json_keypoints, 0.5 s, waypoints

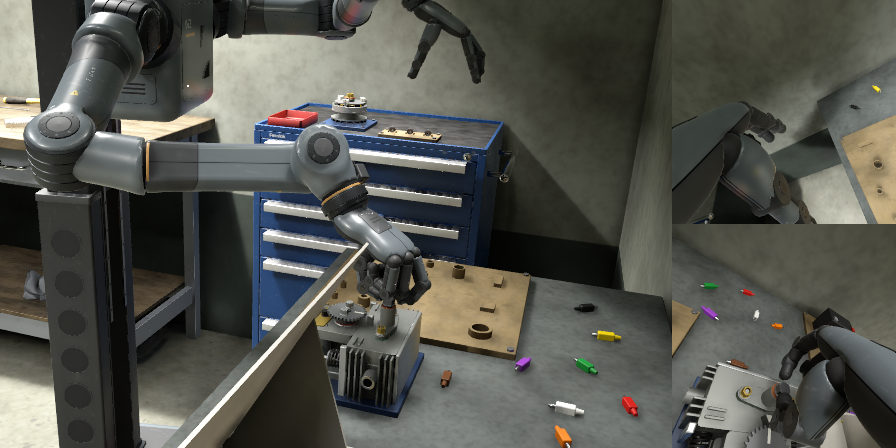R 530 -509 109, 5 -1 -100, 85 -53 4, 6, tips 17 31 107, 25 62 109, 6 44 65, -13 41 58. L 607 -12 362, 0 0 -100, -100 0 0, 96, tips 17 13 122, 29 -106 123, 6 -107 125, -18 -107 121. Base. Camera 524 -1417 522, -7 95 -32, 99 9 4
{"right": {"points": [524.7, -507.6, 228.7, 519.1, -501.7, 108.3, 541.2, -515.4, 109.4], "thumb": [16.7, 30.6, 107.3], "index": [25.3, 61.9, 109.1], "middle": [5.6, 44.3, 65.3], "ring": [-13.4, 41.3, 58.2]}, "left": {"points": [607.0, -11.7, 482.1, 548.8, -11.7, 362.2, 664.8, -11.7, 362.0], "thumb": [16.9, 12.6, 122.0], "index": [29.1, -106.0, 123.5], "middle": [5.6, -106.9, 124.6], "ring": [-18.0, -107.0, 121.0]}, "base": [0.0, 0.0, 0.000]}

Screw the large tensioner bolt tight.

{"right": {"points": [528.3, -512.6, 229.6, 519.7, -513.9, 109.1, 544.2, -504.4, 110.2], "thumb": [16.8, 30.3, 107.3], "index": [25.2, 63.0, 109.0], "middle": [5.6, 43.7, 73.5], "ring": [-13.3, 40.1, 64.6]}, "left": {"points": [606.3, -12.2, 482.5, 548.2, -12.2, 362.5, 664.2, -12.2, 362.5]}}
